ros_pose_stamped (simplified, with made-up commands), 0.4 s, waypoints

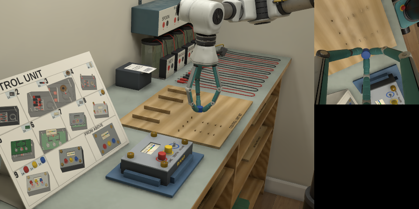R 424 -37 101, 0 0 -100, -55 83 0, 15, tips 0 -16 199, 11 7 199, -12 6 199. Base. Camera 45 1179 616, 37 -85 -37, -91 -41 5
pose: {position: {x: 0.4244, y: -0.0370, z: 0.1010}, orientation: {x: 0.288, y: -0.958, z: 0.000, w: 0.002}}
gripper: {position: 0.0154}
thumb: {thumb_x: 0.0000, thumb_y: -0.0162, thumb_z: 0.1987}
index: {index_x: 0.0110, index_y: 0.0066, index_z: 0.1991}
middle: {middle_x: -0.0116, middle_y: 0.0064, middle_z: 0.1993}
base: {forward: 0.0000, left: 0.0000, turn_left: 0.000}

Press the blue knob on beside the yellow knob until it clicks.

pose: {position: {x: 0.4295, y: 0.1024, z: 0.1055}, orientation: {x: 0.283, y: -0.959, z: 0.003, w: 0.001}}
gripper: {position: 0.0009}
thumb: {thumb_x: 0.0000, thumb_y: -0.0063, thumb_z: 0.1952}
index: {index_x: -0.0015, index_y: -0.0008, index_z: 0.1942}
middle: {middle_x: 0.0020, middle_y: -0.0017, middle_z: 0.1940}
base: {forward: 0.0000, left: 0.0003, turn_left: 0.000}
